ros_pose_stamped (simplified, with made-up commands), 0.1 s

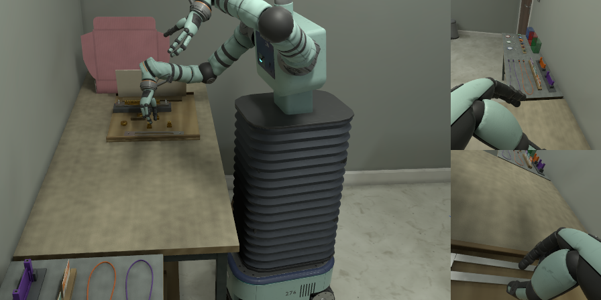R 496 -130 60, -22 20 -95, 65 76 1, 10, tips 12 23 104, 13 56 106, 6 37 60. L 484 235 458, 76 -17 -63, -2 -97 24, 81, tips 13 10 103, 18 -89 104, 3 -89 105. Base. Camera 718 1663 860, -24 -85 -46, -96 26 2
right_pose: {position: {x: 0.4960, y: -0.1301, z: 0.0599}, orientation: {x: -0.340, y: -0.928, z: -0.056, w: 0.141}}
right_gripper: {position: 0.0104}
right_thumb: {thumb_x: 0.0122, thumb_y: 0.0233, thumb_z: 0.1044}
right_index: {index_x: 0.0132, index_y: 0.0558, index_z: 0.1057}
right_middle: {middle_x: 0.0057, middle_y: 0.0367, middle_z: 0.0604}
left_pose: {position: {x: 0.4843, y: 0.2346, z: 0.4578}, orientation: {x: 0.901, y: 0.042, z: 0.417, w: 0.114}}
left_gripper: {position: 0.0806}
left_thumb: {thumb_x: 0.0127, thumb_y: 0.0103, thumb_z: 0.1033}
left_index: {index_x: 0.0178, index_y: -0.0890, index_z: 0.1043}
left_middle: {middle_x: 0.0034, middle_y: -0.0895, middle_z: 0.1053}
base: {forward: 0.0000, left: 0.0000, turn_left: 0.000}

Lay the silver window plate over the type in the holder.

right_pose: {position: {x: 0.4937, y: -0.1232, z: 0.0625}, orientation: {x: -0.200, y: -0.978, z: -0.016, w: 0.061}}
right_gripper: {position: 0.0108}
right_thumb: {thumb_x: 0.0124, thumb_y: 0.0234, thumb_z: 0.1045}
right_index: {index_x: 0.0132, index_y: 0.0557, index_z: 0.1056}
right_middle: {middle_x: 0.0057, middle_y: 0.0370, middle_z: 0.0620}
